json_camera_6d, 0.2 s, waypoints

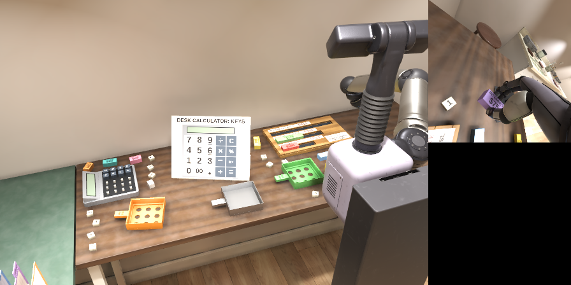R 619 -69 1572, 4 81 59, 95 15 -27, 22, tips 13 21 104, 20 55 105, 5 56 105, -8 34 49. Base. Camera 995, -5 -81 -59
{"arm": {"position": [0.619, -0.069, 1.572], "rotation": [0.309, -0.573, 0.759, 0.950, 0.150, -0.274], "gripper": 0.022, "thumb": [0.013, 0.021, 0.104], "index": [0.020, 0.055, 0.105], "middle": [0.005, 0.056, 0.105], "ring": [-0.008, 0.034, 0.049]}, "base": [0.000, 0.000, 0.000]}

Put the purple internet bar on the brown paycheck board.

{"arm": {"position": [0.574, -0.076, 1.579], "rotation": [-0.121, -0.580, 0.805, 0.992, -0.105, 0.074], "gripper": 0.007, "thumb": [0.014, 0.033, 0.102], "index": [0.019, 0.048, 0.103], "middle": [0.005, 0.051, 0.103], "ring": [-0.008, 0.034, 0.048]}, "base": [0.000, 0.000, 0.000]}
